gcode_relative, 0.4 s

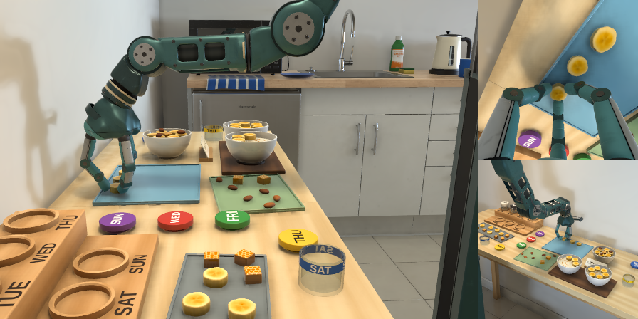R 551 145 844, 0 0 -100, -89 -46 0, 24, tips 0 -21 152, 17 10 152, -17 10 152. Base. Camera 104 850 1109, 27 -93 -26, -96 -28 0

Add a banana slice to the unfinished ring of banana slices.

G91 G1 X-26.4 Y-32.2 Z40.2 A2.6 B0.8 C1.9 S8.7
